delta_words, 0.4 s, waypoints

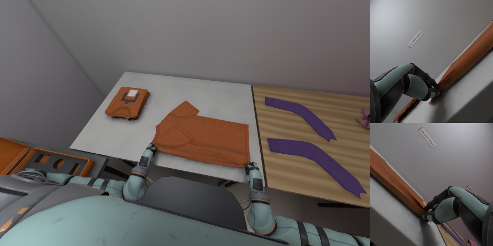R 264 564 134, 13 71 69, 14 -70 70, 1, tips 13 29 105, 18 43 106, 1 42 106. L -155 565 217, 14 71 70, -14 71 -69, 1, tips 12 -30 105, 18 -44 106, 3 -44 106. Base. Head 12 52. Camera 1388, -2 84 54, 100 2 0

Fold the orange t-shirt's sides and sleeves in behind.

R left 1 up 4 near 5 open 32t500487499i499519500m503518499 L left 1 up 4 near 5 open 32t500514499i500482499m502482499 E501499
